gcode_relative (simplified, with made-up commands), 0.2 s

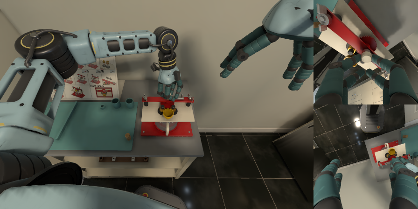R 403 -119 420, 0 0 -100, 0 100 0, 112, tips 19 -66 131, 19 66 131, -19 66 131, -19 -66 131. L 483 71 200, -11 -21 -97, 88 -47 0, 19, tips 19 19 131, 19 -16 131, -19 -10 128, -19 8 128. Base. Camera 126 23 586, 60 19 -78, 30 -95 0

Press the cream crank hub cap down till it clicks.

T2 G91 G1 X0.2 Y-0.2 Z0.7 A0.0 B0.0 C0.0 S21.2
T2 M100 (thumb) 0.0 6.1 1.3
T2 M100 (index) 0.0 -8.6 2.1
T2 M100 (middle) 0.0 -1.9 0.4
T2 M100 (ring) 0.0 2.0 0.1
